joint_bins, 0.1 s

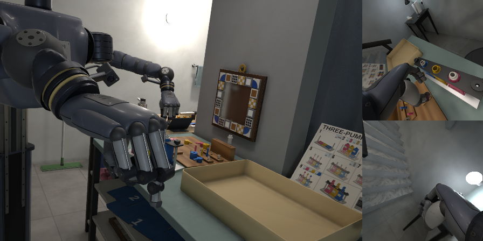R joints 94 62 -97 96 41 -40 61, 687 -332 296, 43 1 -90, 90 -1 43, 0, tips 21 44 80, 18 47 124, 6 44 75, -10 40 66, -22 39 60. L joints 98 131 -108 118 113 -63 -65, 230 483 160, 0 -1 -100, -73 68 0, 32, tips 15 -23 124, 24 -70 125, 7 -70 126, -10 -40 66, -21 -39 60. Torso joints 788. Base. Camera 839 -593 456, -43 88 -22, 88 46 12

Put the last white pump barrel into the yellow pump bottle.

128 128 128 128 128 128 128 0 128 128 128 128 128 128 128 128 128 128 128 128 128 128 128 126 127 129 127 124 136 142 84 128 128 128 128 128 128 128 128 128 128 128 128 128 128 128 128 128 128 128
